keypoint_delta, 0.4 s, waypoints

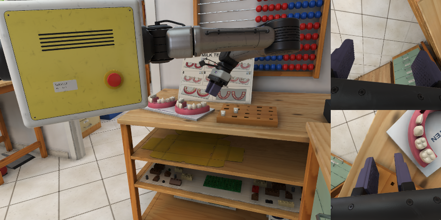R 190 282 1041, -50 85 -14, -27 0 96, 29. L -403 55 1046, 0 100 0, 93 0 36, 94. Base. Camera 1196, -2 32 95, 100 6 0

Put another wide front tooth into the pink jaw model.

R556562432441475584499475583 L500500500 B500500500
